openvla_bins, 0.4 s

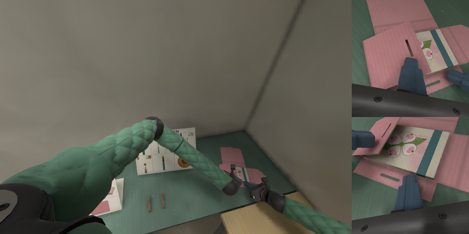R 454 436 872, -31 3 95, 92 -26 31, 0. L 371 380 887, 45 9 89, 81 37 -45, 0. Base. Camera 910, 0 -77 -64

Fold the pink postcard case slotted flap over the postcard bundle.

128 128 128 128 128 128 0 110 128 129 128 115 118 0 128 128 128
